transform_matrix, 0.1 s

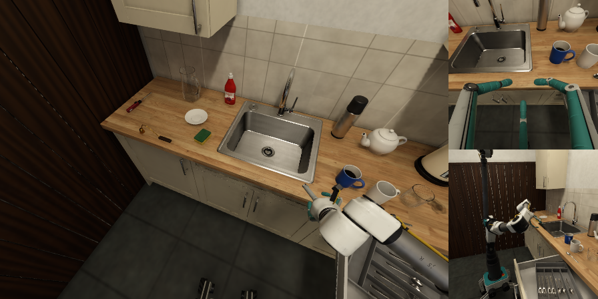R 538 -262 1086, 69 -9 -72, -52 -75 -40, 57, tips 0 -35 200, 30 17 200, -30 17 200. Base. Head 11 52. Camera 165 10 1766, 61 13 -79, 20 -98 0
matrix: 0.505 -0.520 0.689 0.538 -0.649 -0.755 -0.094 -0.262 0.569 -0.400 -0.719 1.086; gripper: 0.057; thumb: 0.000 -0.035 0.200; index: 0.030 0.017 0.200; middle: -0.030 0.017 0.200
base: 0.000 0.000 0.000
head: 0.200 0.901

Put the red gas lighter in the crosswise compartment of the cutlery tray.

matrix: 0.505 -0.519 0.689 0.538 -0.650 -0.754 -0.091 -0.262 0.567 -0.402 -0.719 1.086; index: 0.030 0.018 0.200; middle: -0.030 0.018 0.200
base: 0.014 0.031 0.025
